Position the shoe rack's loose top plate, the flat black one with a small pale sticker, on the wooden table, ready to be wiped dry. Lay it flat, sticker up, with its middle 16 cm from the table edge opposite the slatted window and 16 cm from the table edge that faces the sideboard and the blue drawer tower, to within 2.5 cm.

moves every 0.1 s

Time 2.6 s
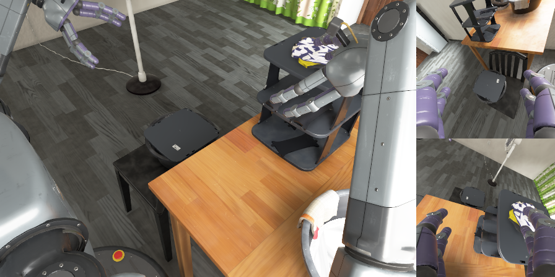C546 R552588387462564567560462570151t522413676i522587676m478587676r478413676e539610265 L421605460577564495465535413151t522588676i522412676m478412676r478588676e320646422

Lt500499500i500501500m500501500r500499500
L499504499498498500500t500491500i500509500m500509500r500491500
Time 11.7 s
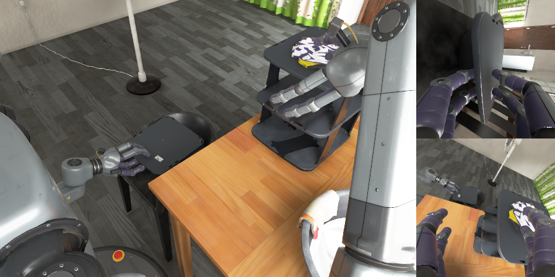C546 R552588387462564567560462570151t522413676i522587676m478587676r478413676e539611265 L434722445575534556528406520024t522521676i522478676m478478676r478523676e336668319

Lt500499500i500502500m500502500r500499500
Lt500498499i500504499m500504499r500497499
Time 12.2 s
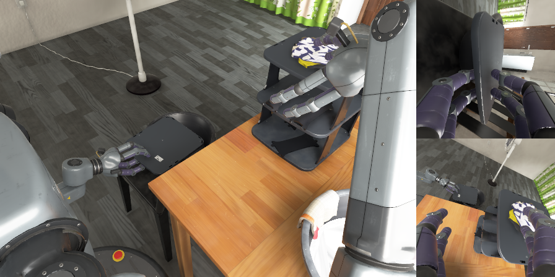C546 R552588387462564567560462570151t522413676i522587676m478587676r478413676e539610265 L434722445575534556528406520018t522519676i522481676m478481676r478520676e336668319

Lt500495500i500505500m500505500r500495500
Lt500496500i500505500m500505500r500496500
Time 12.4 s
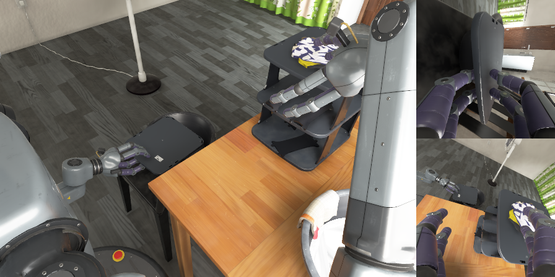C546 R552588387462564567560462570151t522413676i522587676m478587676r478413676e539610265 L434722445575534556528406520012t522516676i522485676m478485676r478518676e336668319

Lt500495500i500506500m500506500r500496500
Lt500495500i500505500m500505500r500496500
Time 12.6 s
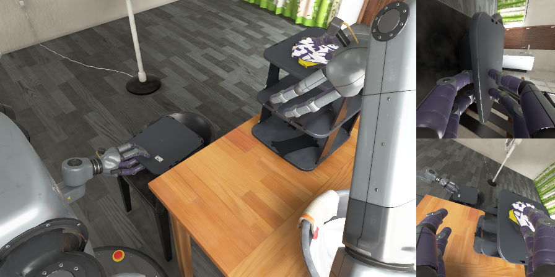C546 R552588387462564567560462570151t522413676i522587676m478587676r478413676e539610265 L434722445575534556528406520007t522514676i522488676m478488676r478515676e336668319

Lt500501500i500502500m500505500r500496500
Lt500501499i500500499m500505499r500496500
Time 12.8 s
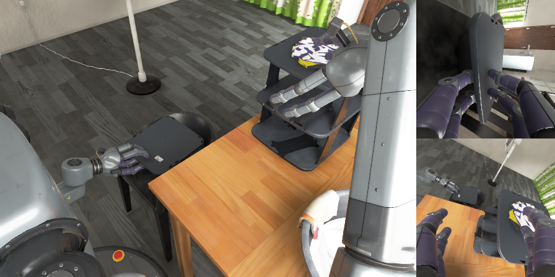C546 R552588387462564567560462570151t522413676i522587676m478587676r478413676e539610265 L434722445575534556528406520005t522513677i522488677m478490676r478514676e336668319

Lt500495498i500507497m500505498r500496498
Lt500485494i500520491m500517491r500483492
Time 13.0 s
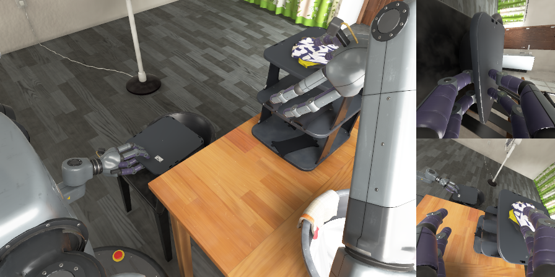C546 R552588387462564567560462570151t522413676i522587676m478587676r478413676e539610265 L434722445575534556528406520006t522513676i522489676m478491676r478513676e336668319

Lt500477490i500530484m500529483r500471484
Lt500476488i500533481m500533480r500467482
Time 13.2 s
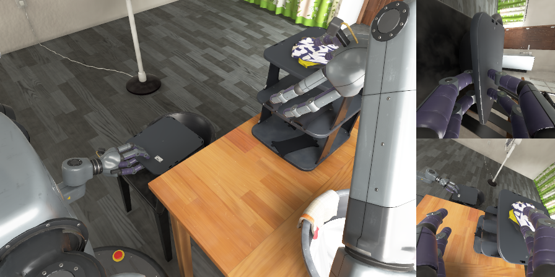C546 R552588387462564567560462570151t522413676i522587676m478587676r478413676e539610265 L434722445575534556528406520000t522511676i522492675m478493675r478511675e336668319

Li500530483m500532481r500469483
Lt500476487i500527485
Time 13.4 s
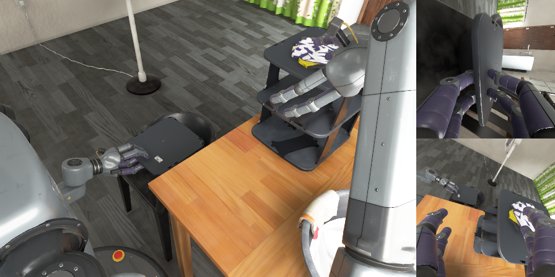C546 R552588387462564567560462570151t522413676i522587676m478587676r478413676e539610265 L434722445575534556528406520000t522511676i522494673m478493675r478511675e336668318

hold
hold
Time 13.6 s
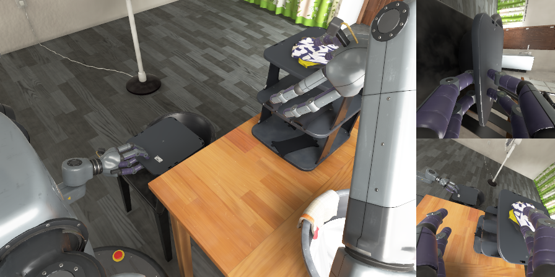C546 R552588387462564567560462570151t522413676i522587676m478587676r478413676e539610265 L434722445575534556527406520000t522511676i522494674m478493675r478511675e337668318

Le494500503
Le486498509
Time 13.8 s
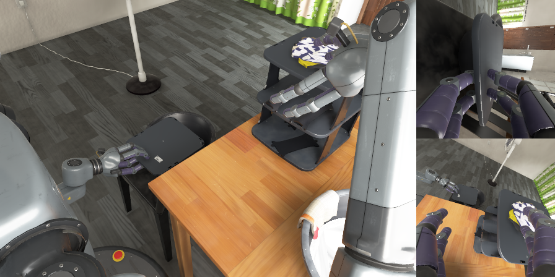C546 R552588387462564567560462570151t522413676i522587676m478587676r478413676e539611265 L434722445575534556527406520000t522511676i522494674m478493675r478511675e336668319

Le480496513
Le479496515
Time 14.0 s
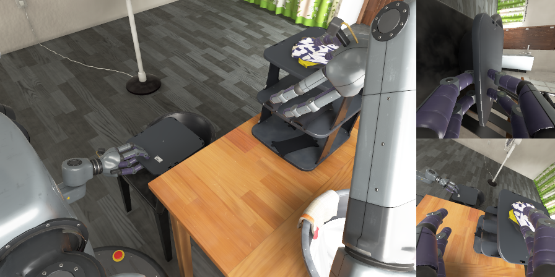C546 R552588387462564567560462570151t522413676i522587676m478587676r478413676e539610265 L434722445575534556527406520000t522511676i522494674m478493675r478511675e333667321

Le480496515
Le481495514
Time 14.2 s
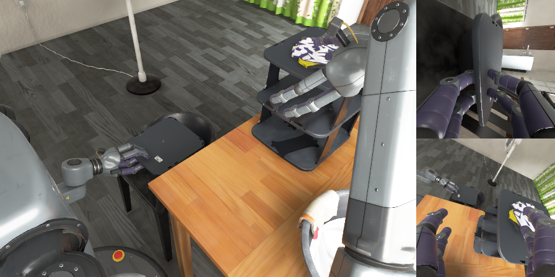C546 R552588387462564567560462570151t522413676i522587676m478587676r478413676e539611265 L434722445575534556527406520000t522511676i522494674m478493675r478511675e329667323

L499501500501500499500e496499503
L498501499503500495500e521504484
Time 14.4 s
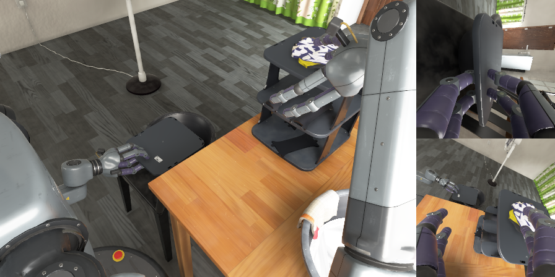C546 R552588387462564567560462570151t522413676i522587676m478587676r478413676e539611265 L434722445576533556526405519000t522511676i522494674m478493675r478511675e328666324

L498497499506500492500e531506477
L497490498507501490500e523503484
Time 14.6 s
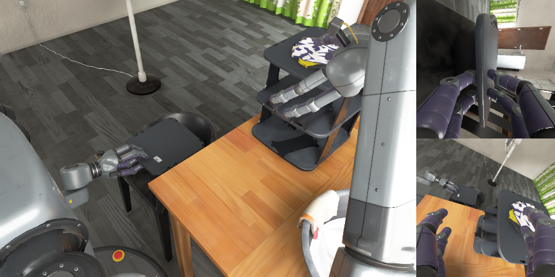C546 R552588387462564567560462570151t522413676i522587676m478587676r478413676e539611265 L434721444578523558519403514000t522511675i522494674m478494675r478511675e335668319

L496481500506502491500e508499493
L494471502505504494500t500476487i500526486m500530482
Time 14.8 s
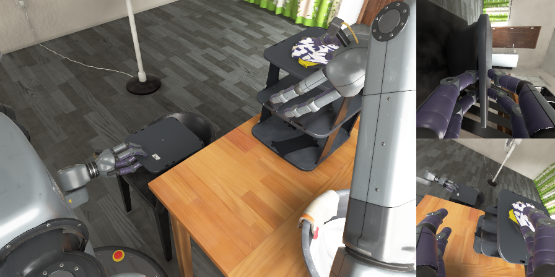C546 R552588387462564567560463570151t522413676i522587676m478587676r478413676e539610265 L433716444581516557513401509000t522511675i522494674m478494675r478511675e337667317

L494466502503505496500
L496469502502504497500e487495504
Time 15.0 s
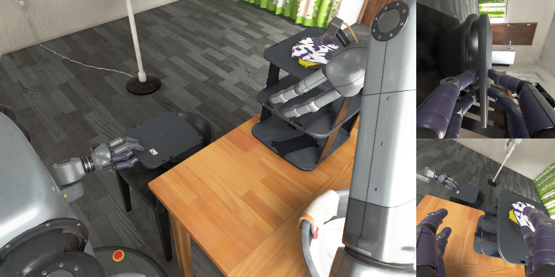C546 R552588387462564567560462570151t522413676i522587676m478587676r478413676e539610265 L431708444583514554511401507000t522511675i522494674m478494675r478511675e332665319

L497478502501503498500e492497503
L499490501e497499502
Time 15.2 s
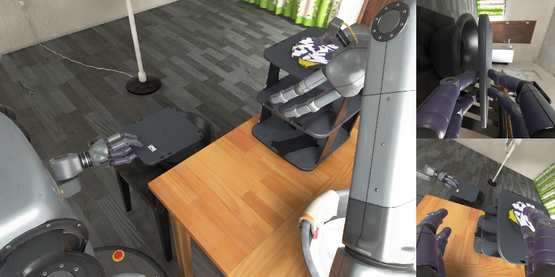C546 R552588387462564567560463570151t522413676i522587676m478587676r478413676e539611265 L431704445584513552511401507000t522511675i522494674m478494675r478511675e330665319

L500497500e501500500
Le503501499
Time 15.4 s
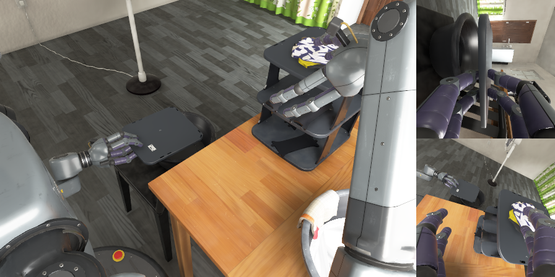C546 R552588387462564567560462570151t522413676i522587676m478587676r478413676e539611265 L431704445584513552511401507000t522511675i522494674m478494675r478511675e330664320

hold
L500494500501501499500
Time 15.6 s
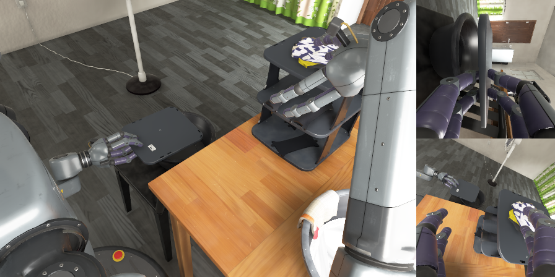C546 R552588387462564567560462570151t522413676i522587676m478587676r478413676e539611265 L431704445584512552511401507000t522510675i522494674m478494675r478511675e330664320

L499481499501504499500
L499467498500506500500
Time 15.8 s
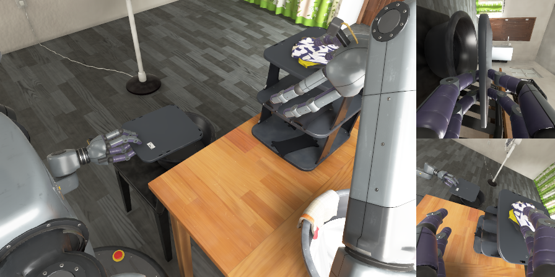C546 R552588387462564567560463570151t522413676i522587676m478587676r478413676e539611265 L431699444586512549511401506000t522510675i522494674m478494675r478511675e327663321

L501455498500508500500
L503449497501511499500
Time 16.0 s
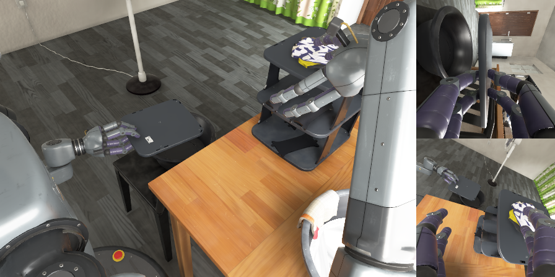C546 R552588387462564567560462570151t522413676i522587676m478587676r478413676e539611265 L431688444589513543512401506000t522510675i522494674m478494675r478511675e319659326

L507447495501513499500t500475486i500525487e467484532
L509451492500515499500e479492528
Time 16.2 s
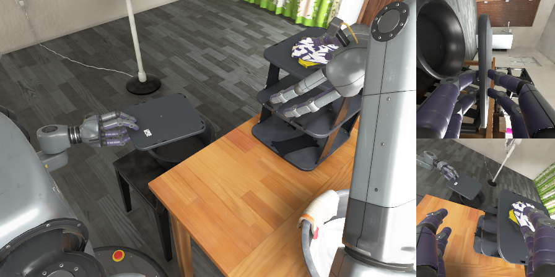C546 R552588387462564567560462570151t522413676i522587676m478587676r478413676e539611265 L433676442593513533512401504000t522510675i522494674m478494675r478511675e310655333

L510458488500517499500e491502523
L510468484501518499500e500510520
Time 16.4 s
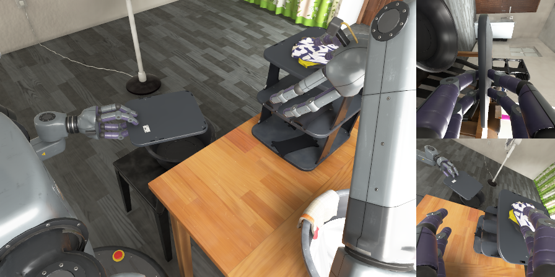C546 R552588387462564567560462570151t522413676i522587676m478587676r478413676e539610265 L436668438597513521513401503000t522510675i522494674m478494675r478511675e308654339

L510477482501518500500e505517518
L511484480500518500500e510522518
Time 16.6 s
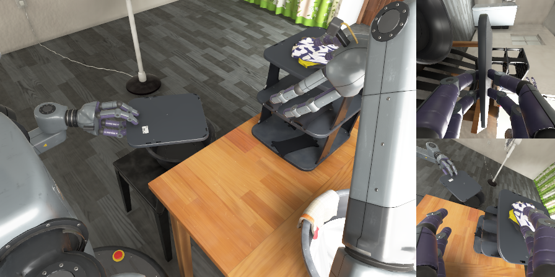C546 R552588387462564567560462570151t522413676i522587676m478587676r478413676e539610265 L438664433599514507514401501000t522510675i522494674m478494675r478511675e308657343

L512489479500518500500e512523521
L514492478500519500500e506516529
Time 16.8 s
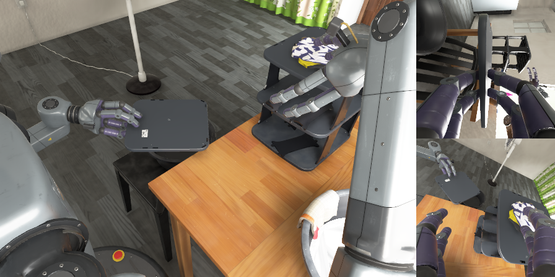C546 R552588387462564567560462570151t522413676i522587676m478587676r478413676e539611265 L441661428599515493514401499000t522510675i522494674m478494675r478511675e310662347

L516495478500519500500e500509537
L519497477501518500500
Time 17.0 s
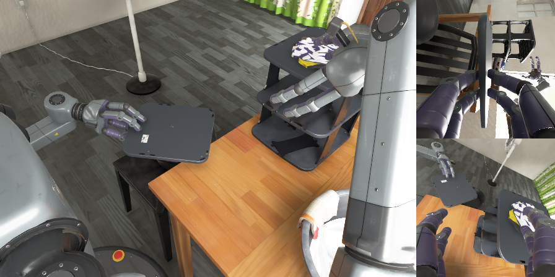C546 R552588387462564567560462570151t522413676i522587676m478587676r478413676e539610265 L444661424597515483515401497000t522510675i522494674m478494675r478511675e310664356

L522497477501518501500
L526497477500518501500
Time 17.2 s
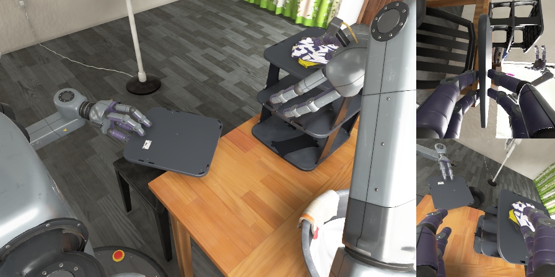C546 R552588387462564567560462570151t522413676i522587676m478587676r478413676e539610265 L450660417593516466515401494000t522510675i522494674m478494675r478511675e310665366

L530497477501518502500
L534496479501517502500t500475485i500524488r500469482
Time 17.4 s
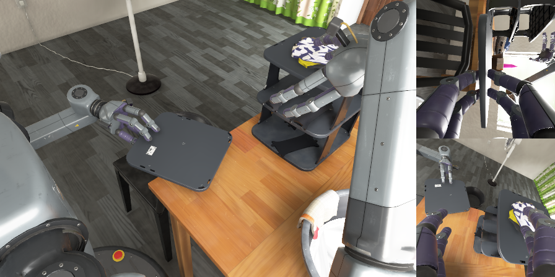C546 R552588387462564567560462570151t522413676i522587676m478587676r478413676e539610265 L455660412588518457516402492000t522510675i522494674m478494675r478511675e313666379

L537496483501515502500
L539496485502513502500e526496564
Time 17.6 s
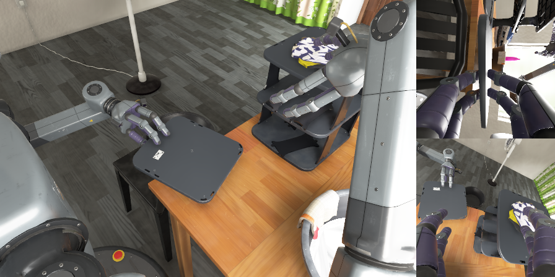C546 R552588387462564567560462570151t522413676i522587676m478587676r478413676e539610265 L465659407580521444517402488000t522510675i522494674m478494675r478511675e318667393

L536499489503509503500e525492556
L531503493503505503500
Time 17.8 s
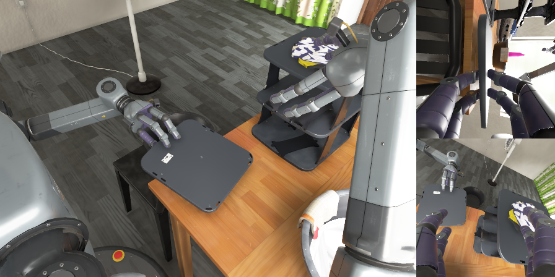C546 R552588387462564567560463570151t522413676i522587676m478587676r478413676e539610265 L473659405576525439519403485000t522510675i522494674m478494675r478511675e324665407

L521505496502502502500
L511507498501500502500t500479489i500520491m500525487r500474487
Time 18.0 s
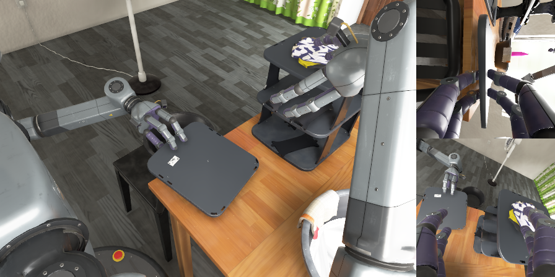C546 R552588387462564567560463570151t522413676i522587676m478587676r478413676e539610265 L476661404574527439521404483000t522510675i522494674m478494675r478511675e328665412

L504505499501500501500t500492497i500508497m500510496r500490496
L501502500501500501500t500501500i500499500m500499500r500501500
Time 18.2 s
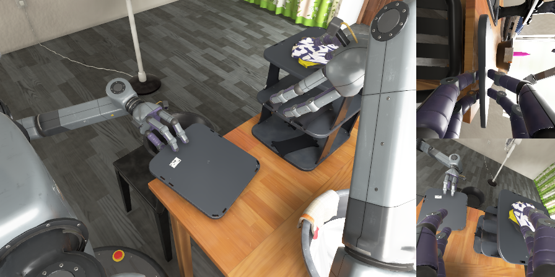C546 R552588387462564567560462570151t522413676i522587676m478587676r478413676e539610265 L477662404574528439522404482000t522511676i522493674m478493675r478512675e329665413

Lt500502500i500498500m500498500r500502500
Lt500503500i500497500m500497500r500503500
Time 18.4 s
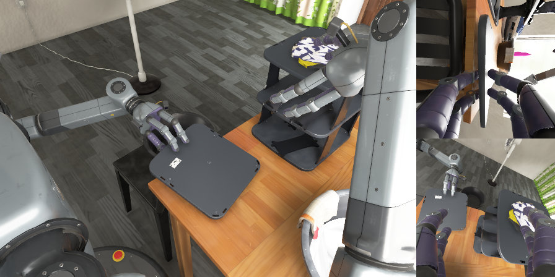C546 R552588387462564567560462570151t522413676i522587676m478587676r478413676e539611265 L477662404574529439522404482002t522512676i522491675m478491675r478513675e329664414

Lt500503499i500497499m500497499r500504499
Lt500511500i500486500m500485500r500511500
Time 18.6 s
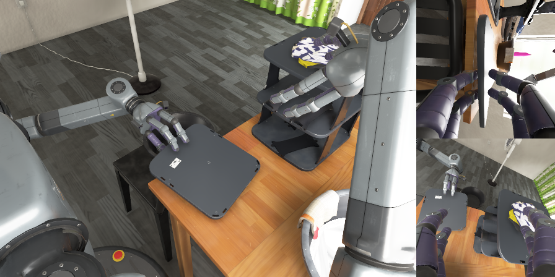C546 R552588387462564567560462570151t522413676i522587676m478587676r478413676e539611265 L477662404574529439522404482008t522515675i522488674m478489675r478515675e329664414

Lt500516500i500477500m500476499r500517500
Li500476501m500475500r500513501
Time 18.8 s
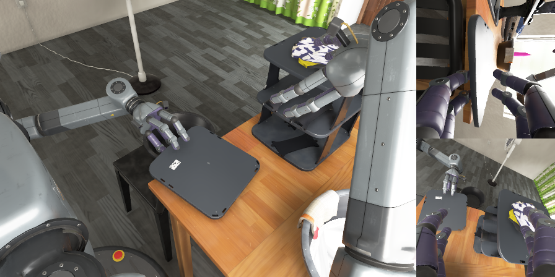C546 R552588387462564567560462570151t522413676i522587676m478587676r478413676e539611265 L477662404574529439522404482034t522526676i522473675m478473675r478526675e329664414

Li500482500m500481499
Li500489500m500489500
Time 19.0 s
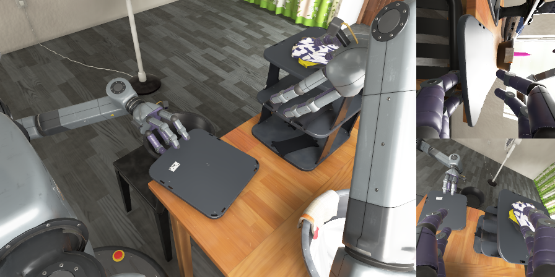C546 R552588387462564567560462570151t522413676i522587676m478587676r478413676e539611265 L477662404574529439522404482049t522530676i522462675m478461675r478530676e329664414

Li500495500m500496500
Li500504500m500501500
